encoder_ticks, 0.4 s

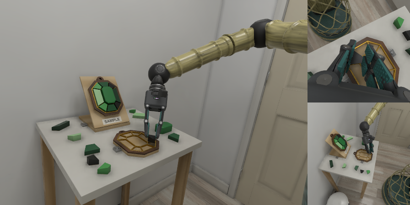R joints 104 40 57 110 131 57 -87, 599 -58 62, -39 40 -83, 71 70 0, 24. Torso joints 627. Base. Camera 196 348 325, 69 -68 -26, -68 -73 11
3235,2501,2700,3297,3541,2698,1053,24,627,0,0,2048

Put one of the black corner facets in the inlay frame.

3225,2499,2697,3292,3536,2695,1043,1,628,0,0,2048
